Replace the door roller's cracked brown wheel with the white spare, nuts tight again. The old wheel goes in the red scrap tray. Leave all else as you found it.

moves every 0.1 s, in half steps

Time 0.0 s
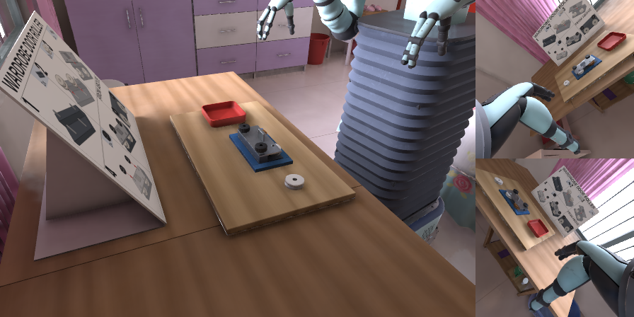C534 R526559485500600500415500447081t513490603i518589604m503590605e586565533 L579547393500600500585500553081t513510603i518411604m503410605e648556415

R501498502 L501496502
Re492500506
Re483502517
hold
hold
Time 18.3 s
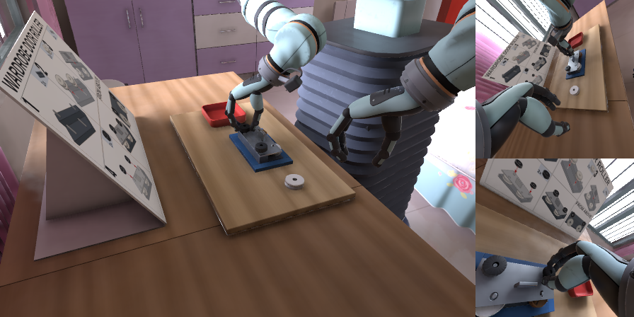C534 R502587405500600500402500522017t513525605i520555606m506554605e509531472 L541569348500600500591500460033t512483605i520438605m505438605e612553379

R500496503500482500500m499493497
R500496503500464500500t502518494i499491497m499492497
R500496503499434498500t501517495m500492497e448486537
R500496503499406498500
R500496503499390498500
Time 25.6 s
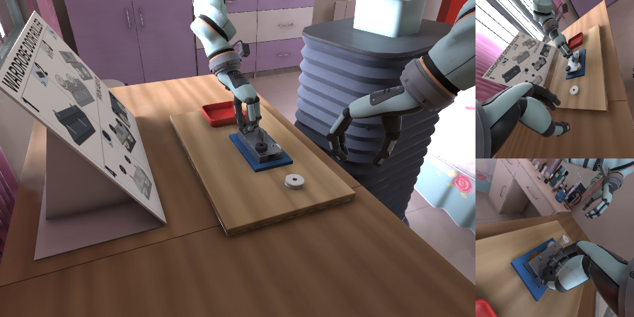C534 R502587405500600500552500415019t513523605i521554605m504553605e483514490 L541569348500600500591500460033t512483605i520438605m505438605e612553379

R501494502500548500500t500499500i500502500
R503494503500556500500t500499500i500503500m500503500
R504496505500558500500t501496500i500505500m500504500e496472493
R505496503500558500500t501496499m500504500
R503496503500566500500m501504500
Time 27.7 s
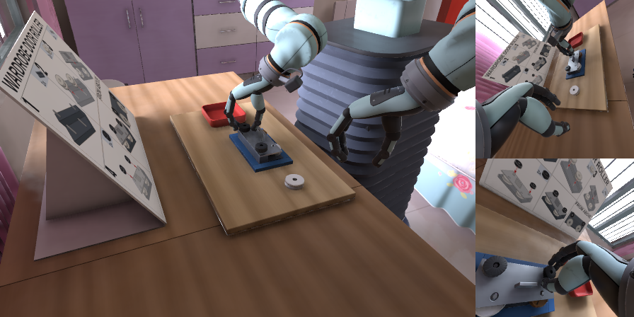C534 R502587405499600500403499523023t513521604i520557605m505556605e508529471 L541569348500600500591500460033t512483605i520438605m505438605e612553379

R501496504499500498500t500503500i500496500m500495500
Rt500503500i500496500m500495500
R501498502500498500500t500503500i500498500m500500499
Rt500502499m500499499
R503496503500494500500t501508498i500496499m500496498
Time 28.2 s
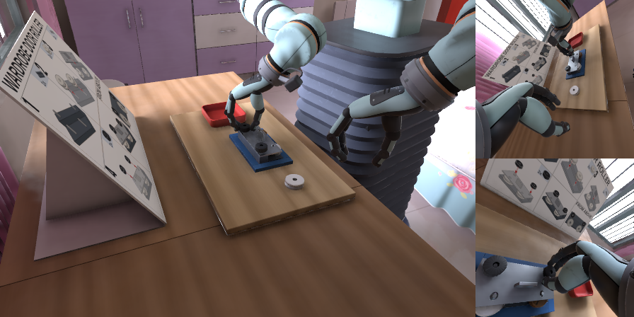C534 R502587405500600500402500522019t513524604i520555606m505555605e508529471 L541569348500600500591500460033t512483605i520438605m505438605e612553379

R503496503500476500500t501513496i499493497m500492497
R500496503500456500500t501514496i499492497m500492497
R500496503500426500500i499492497m499491497e445486540
R500496503500398500500t501512497i499493499m499493498
R501496502500386497500t501514496i499493498m500492497e426464561
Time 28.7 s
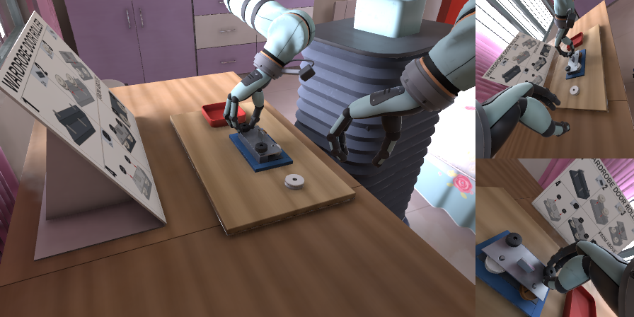C534 R502587405499600501410500457016t513525604i520554605m505553605e496527480 L541569348500600500591500460033t512483605i520438605m505438605e612554379

R501498502500386497500
R503498503499386498500e444452551
R503498503499386498500
R503498503500398497500
R503498503500410497500e484430490
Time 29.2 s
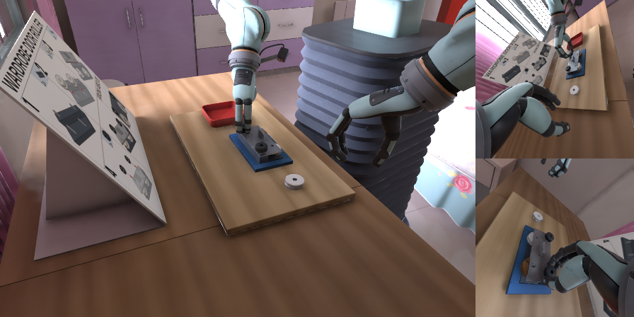C534 R502587405499600501490501401016t512526604i520553605m505554605e482513491 L541569348500600500591500460033t512483605i520438605m505438605e612554379

R504498505500420497500
R500496503499436498500
R500496500500446500500t504513496e505512496
R500496500500448500500e505572522
R501496504499448498500
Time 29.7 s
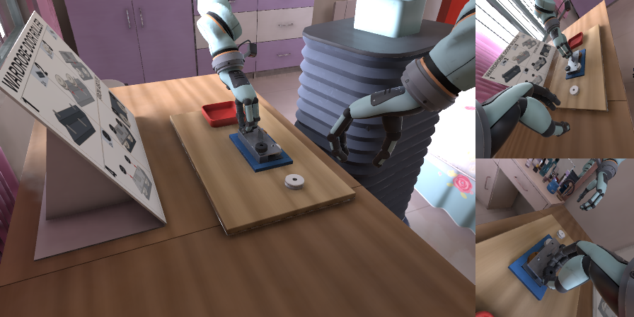C534 R501587405499600500546501411016t513525604i520553605m505553605e482509489 L541569348500600500591500460033t512483605i520438605m505438605e612554379

R503498503499464498500
R503498503
hold
hold
Rt500512496i499495499m500494498
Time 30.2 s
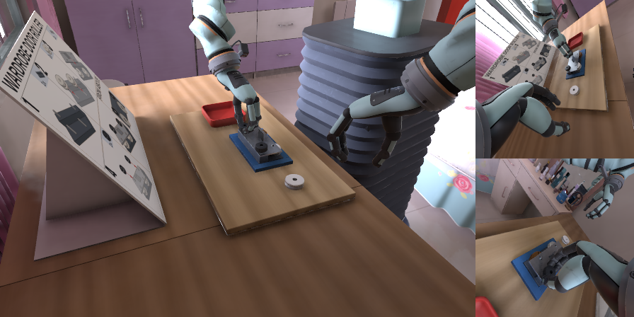C534 R501587405500600500556500417016t514525604i520553605m505553605e483514490 L541569348500600500591500460033t512483605i520438605m505438605e612554379

R504496505499506498500t500505499i499498500m500498500
R504496505500526500500t500499500i500501500m500501500
R503496503501548502500e491458495
R503494503500560500500t501498500i500502500m500501500e492458494
R504496505499562498500t501498500i500502500m500502500e495500509
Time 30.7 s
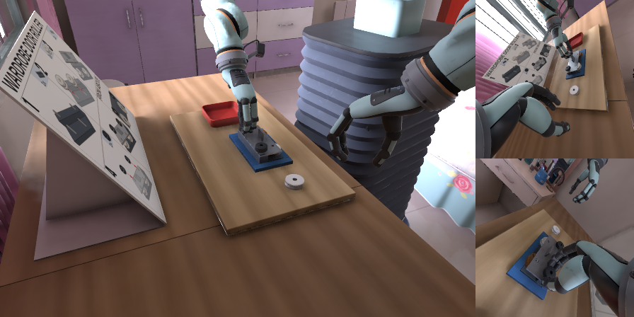C534 R502586405500600501522501402021t513522604i520555605m505555605e482506489 L541569348500600500591500460033t512483605i520438605m505438605e612553379

R504496505500562500500t501496500i500504500m500504500
R500496503500574500500t501497500i500503500m500504499
R498496501498596501500
R500496500500612503500t500499500m500502500
R500496500500618503500i500501500
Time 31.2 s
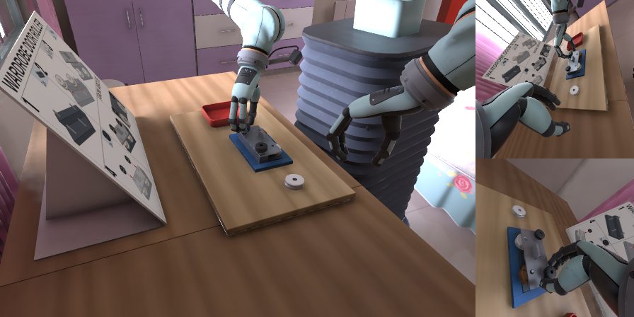C534 R502586405502600501440501420028t514519604i520559605m505560605e485521491 L541569348500600500591500460033t512483605i520438605m505438605e612554379

R500496500500618503500t499499500
R501496502501616504500i500502500e575548436
R501498504501610504500
R501498504503594503500
R504500505503572503500e562510452
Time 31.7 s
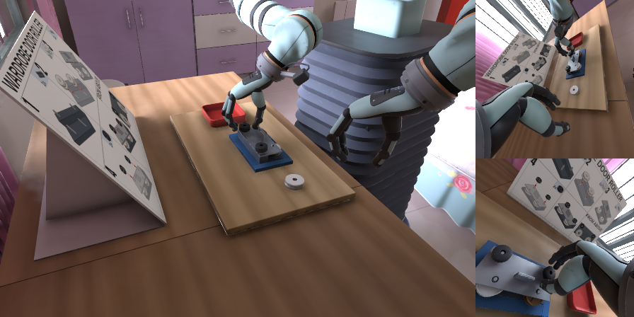C534 R502586404501600500400501506030t513518604i520561605m505560605e504533477 L541569348500600500591500460033t512483605i520438605m505438605e612554379

R504500505501548502500
R501498504501528502500t499500500e521490478
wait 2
R503498503500500500500
hold
R501496504t500505500i500496500m500496500
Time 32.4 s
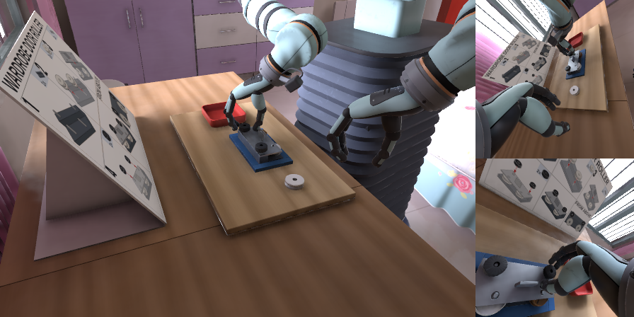C534 R502587405500600500403500524030t513518604i520561605m505560605e509532472 L541569348500600500591500460033t512483605i520438605m505438605e612553379

R500496503
Ri500496500m500495500
R500496503t500504500i500496500m500495500
R500496503499498498500i500496500m500498500
Rt500503500i499496500m500501500
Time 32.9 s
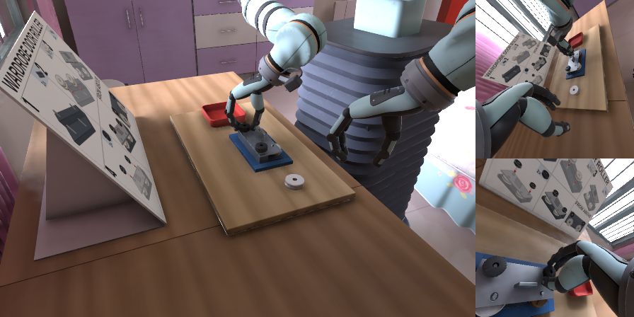C534 R502587405500600500403500523019t513524604i521555605m505555605e509532472 L541569348500600500591500460033t512483605i520438605m505438605e612553379

R503496503500498500500i499499500m500498499
R503496503500496500500t501508498i499497499m500494498
R503496503500488500500
R500496503500470500500t501508497i499495498
R500496503500444500500t500509497m500494498
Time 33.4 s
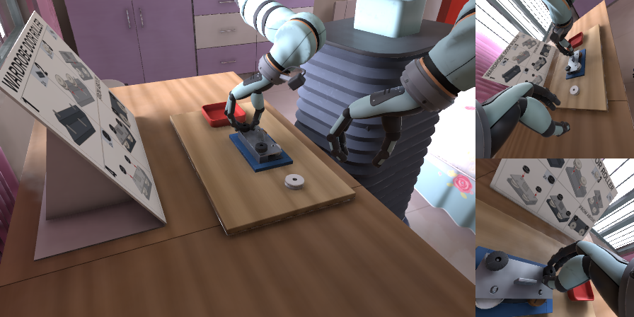C534 R502587405500600500401500511017t513525604i520555605m505555605e506532474 L541569348500600500591500460033t512483605i520438605m505438605e612553379

R500496503500414500500e434478549
R501496502499394498500t500510497i499495499
R501496502499386498500t500512497i499494499m499493498e426458561
R501496502499384498500t500514496m499492497
R503496503500384497500
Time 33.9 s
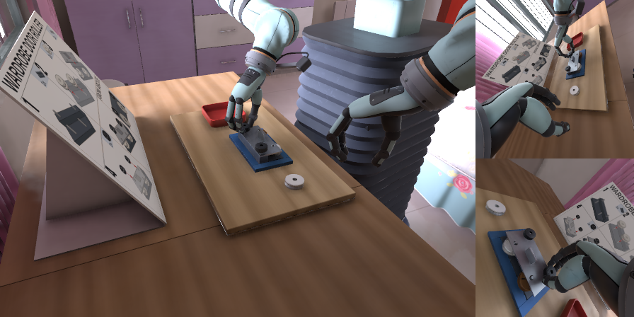C534 R502587405499600501435500424016t513525604i519554605m505554605e488523489 L541569348500600500591500460033t512483605i520438605m505438605e612553379

R501496504500390497500e457440527
R501498504499404498500t500513496i500494498
R503498503500414497500e485424479
R503496503500424497500
R497494500499436498500e505476481
